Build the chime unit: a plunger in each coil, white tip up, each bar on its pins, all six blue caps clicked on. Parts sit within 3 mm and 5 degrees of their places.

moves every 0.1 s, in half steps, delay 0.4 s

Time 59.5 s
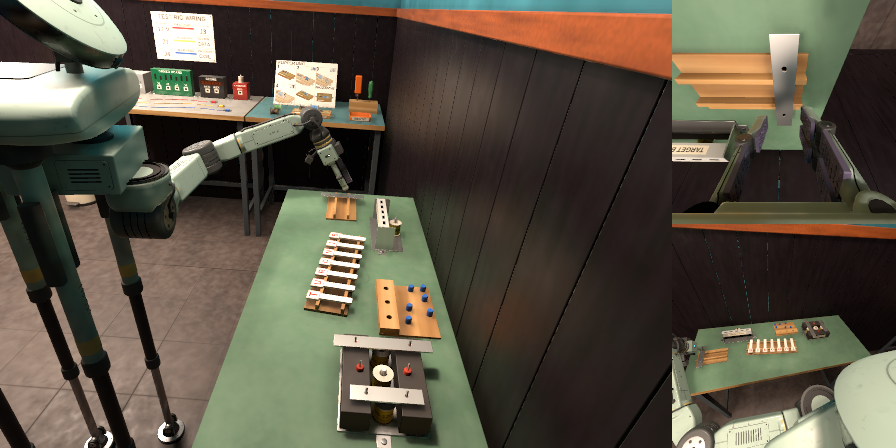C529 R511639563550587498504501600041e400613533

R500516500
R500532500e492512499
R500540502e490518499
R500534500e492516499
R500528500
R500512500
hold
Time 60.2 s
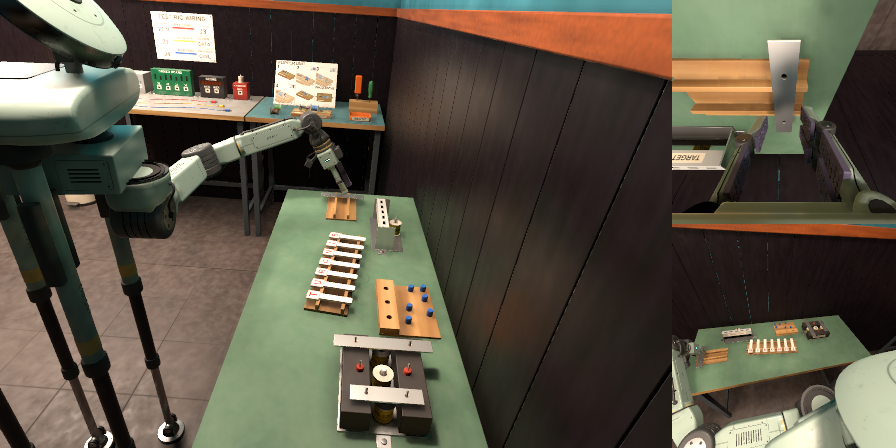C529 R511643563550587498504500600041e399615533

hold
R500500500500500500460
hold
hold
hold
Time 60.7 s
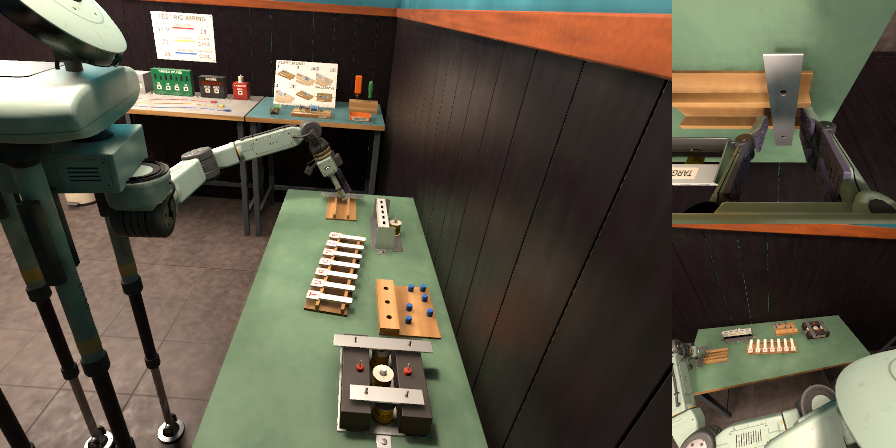C529 R511648563550587498504500600041e399618533

hold
hold
hold
hold
R500482500
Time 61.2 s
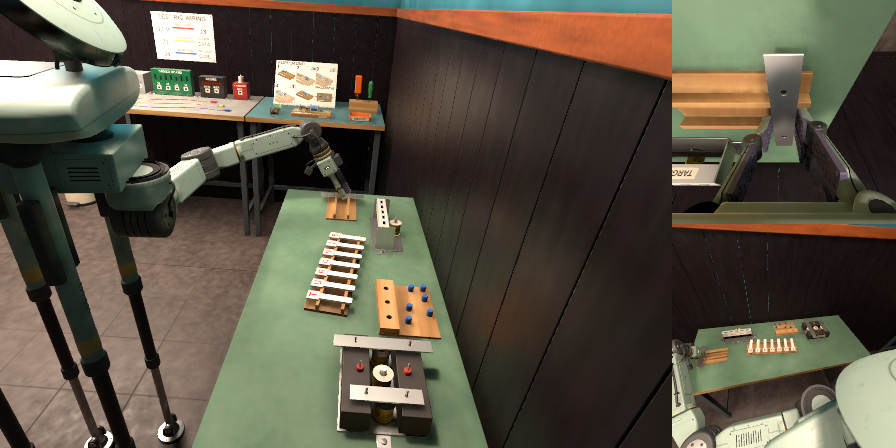C529 R511648563550587498504500600027e399618533

R500462498
R501434490
R503418476e504452500
R503418450
R506434424
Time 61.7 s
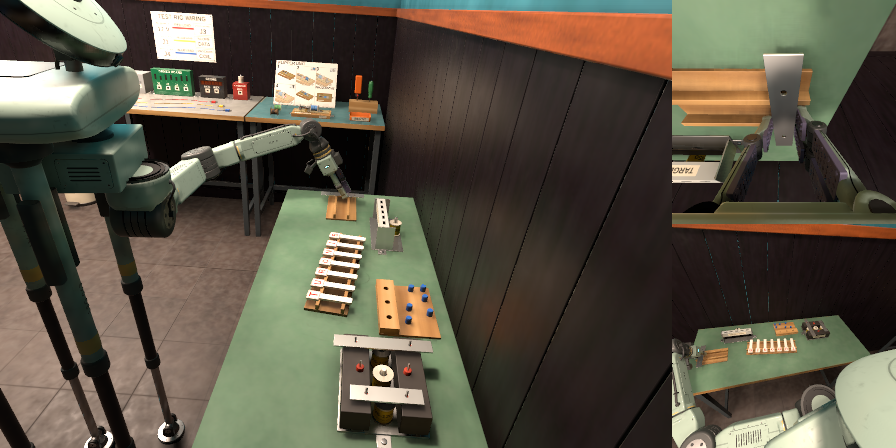C529 R511646563550587498504500600027e399618533

R508464404e494482499
R509484394e492488499
R508496388e496492500
R508500388e502492500
R508502388e508492499
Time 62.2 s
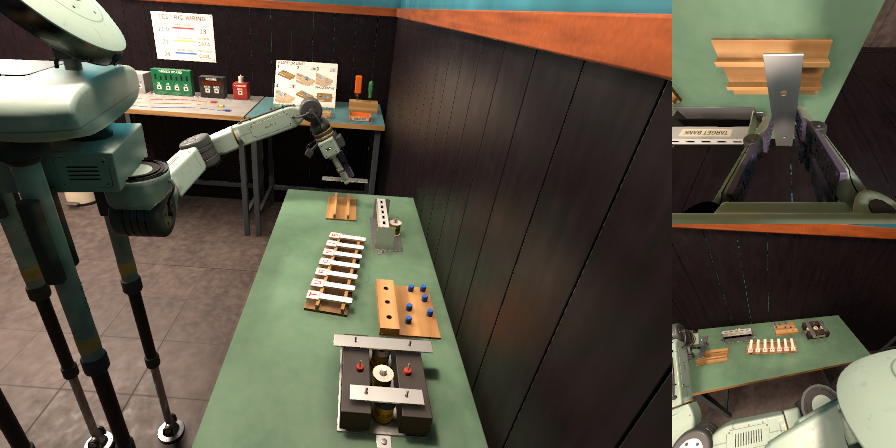C529 R512628551550587499503499600027e399608533

R510502386e518490498
R510500388e525486497
R510498386e531480495
R508500390e535480494
R508500388e541480492
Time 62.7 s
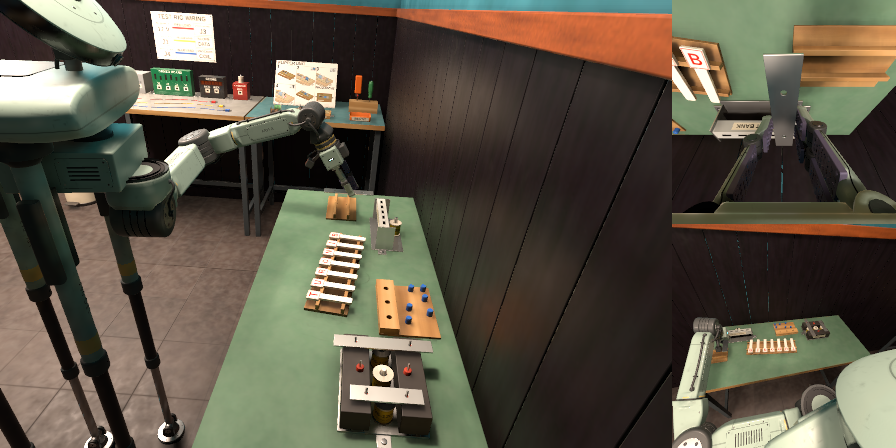C529 R514627522550587499503499600027e399605533

R508500388e549478489
R510500386e556474486
R510500386e560474482
R508500388e565472477
R508500386e569470471
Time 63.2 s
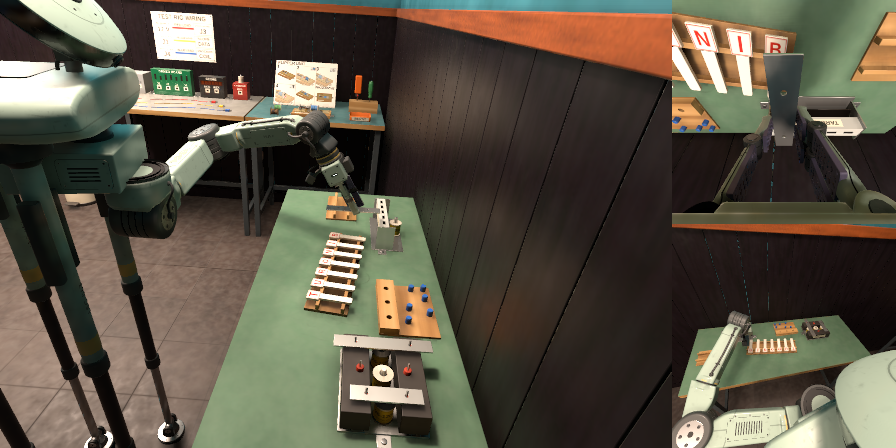C529 R517627493550587499503500600027e407600532

R508500388e572468465
R508500390e572472461
R508498388e577472454
R510498388e578472448
R510500388e577472442
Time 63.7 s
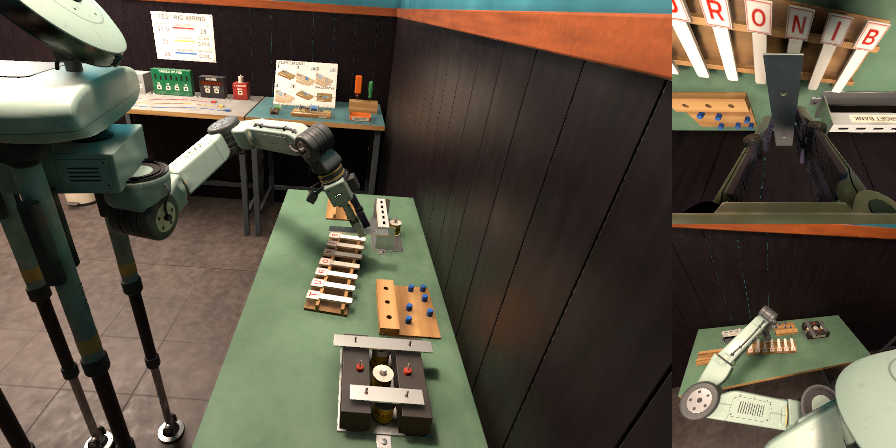C529 R520627463550587499503500600027e424592526

R508500390e575474434
R508500390e574484431
R508500388e584510425
R508500386e581514418
R508500386e570500413
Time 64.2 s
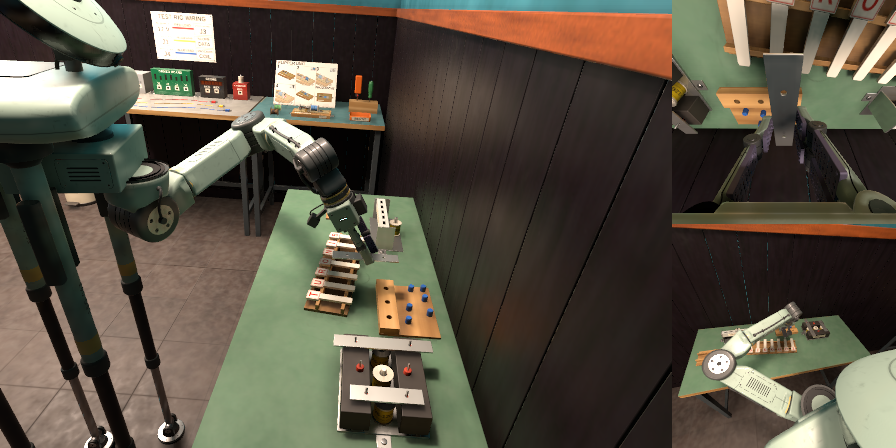C529 R522627433550587499503500600027e444584513

R508498386500502500500e558488408
R508498388e555494403
R510500388e557520401
R510504390e551526401
R507508392e539514402
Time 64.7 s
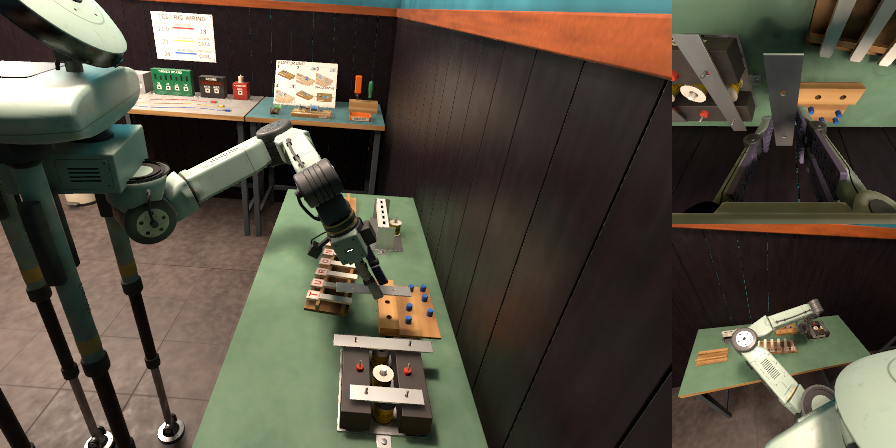C529 R524627404550587499503500600027e465583493

R506512410e523502420
R505518432
R504522462
R501522486
R500514500
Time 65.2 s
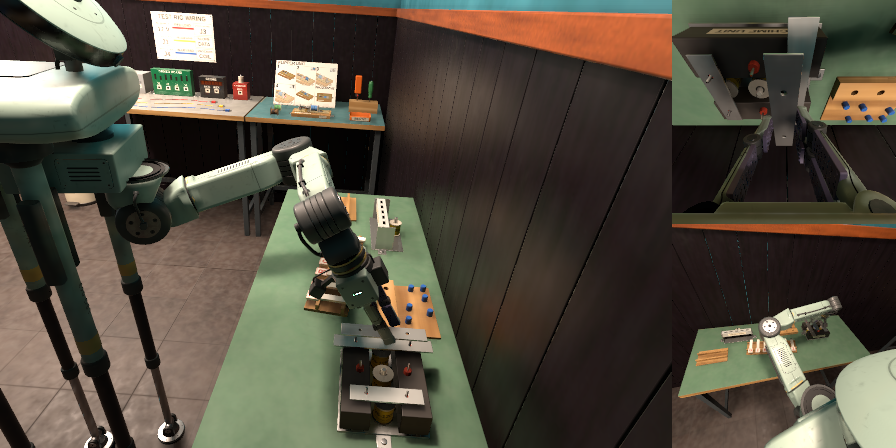C529 R527628375549587499504499600027e478585466

R500506502
hold
hold
R500508500
R500516500
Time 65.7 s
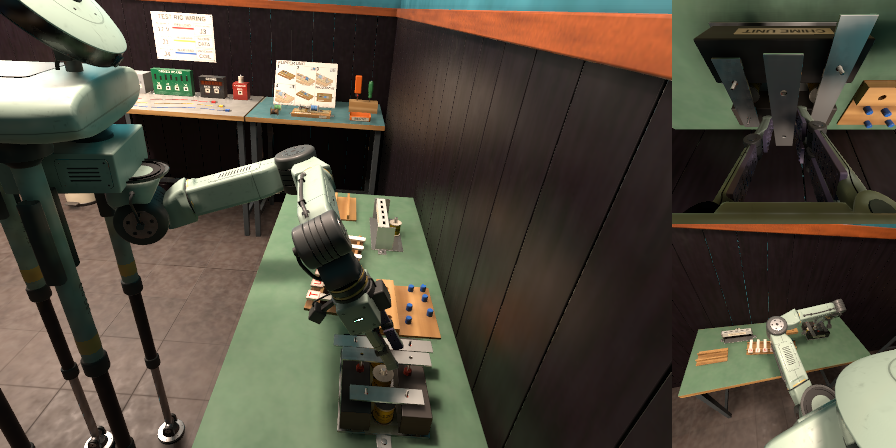C529 R528632368550587498504500600027e481588458

R500520500
R500518500
R500518500
R500518500
R500514500
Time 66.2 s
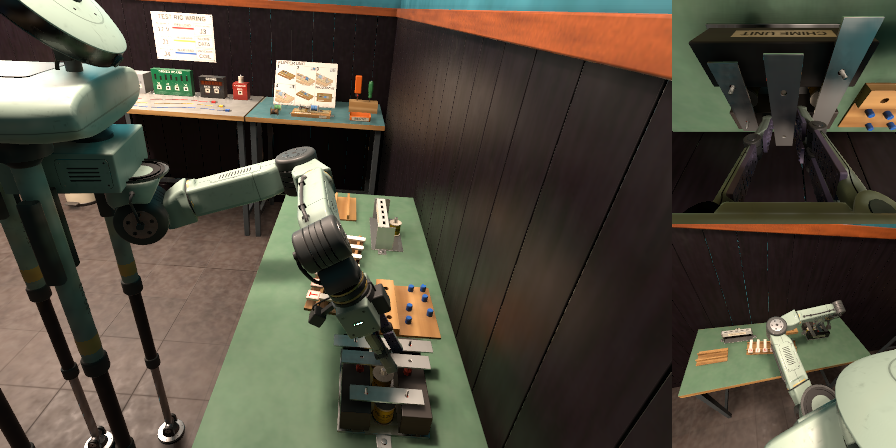C529 R528635368550587498504500600027e481589458

R500508500
R500504500
hold
hold
R500502500500500500511
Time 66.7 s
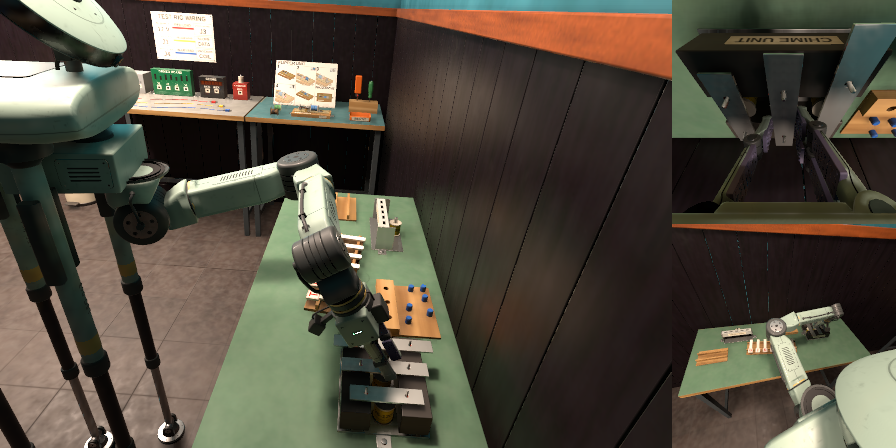C529 R528639368550587498504500600027e482591458

hold
hold
hold
hold
hold
R500490500
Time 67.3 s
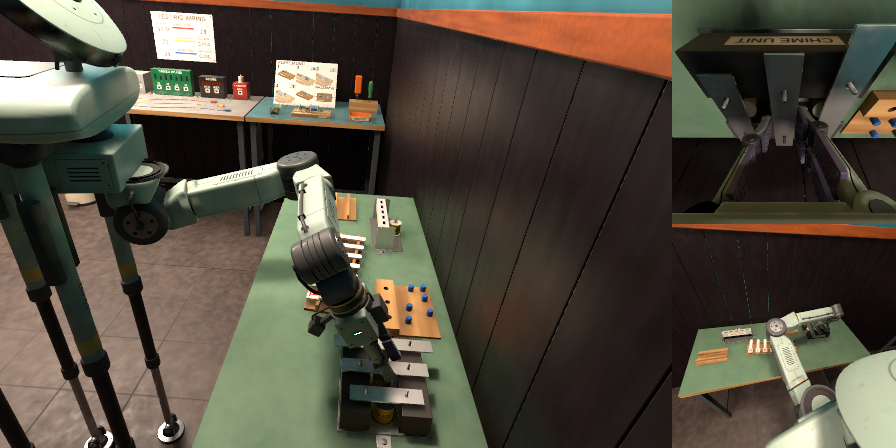C529 R528639368550586498504500600032e482591458

R500474500e496484500
R502462504502506500500e494478503
R505460509508518499500e491476509
R510466515512528499497e490480517
R514474522514534498500
R516482524516536498496
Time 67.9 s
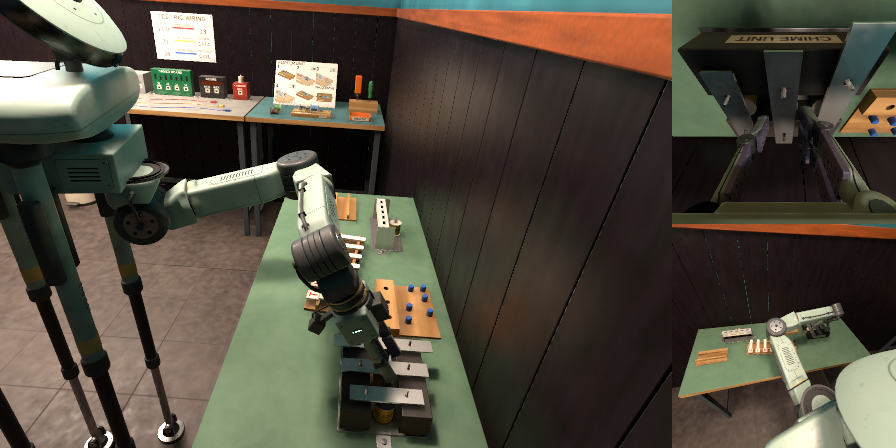C529 R528637368550587498504500600038e481590458

R515486526517538496500
R518490524515538496500
R517494526515536496500
R516496524515536496496e491496529
R514496522515536496500
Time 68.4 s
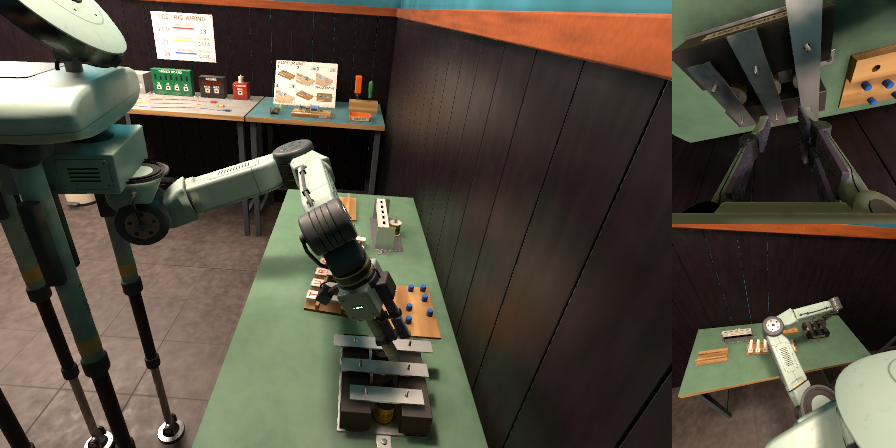C529 R530629373550586495528489595034e479586463

R516498524517536494500
R514500522517534494500
R514500524517534494497
R512498521517534494500
R514500522519536492500e490496521
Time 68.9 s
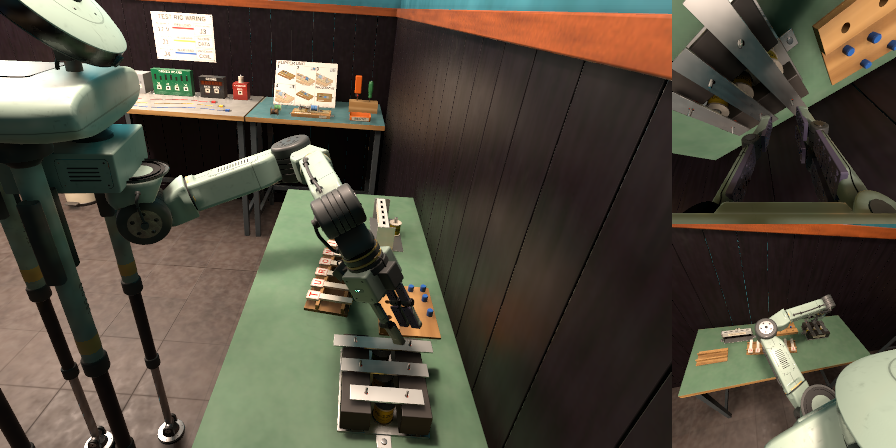C529 R534627379551585490557475578030e477586471

R514500520519536492500e490494519
R514500520519534492500
R512500521519534492500
R512500519519532492496
R514500520519532492500
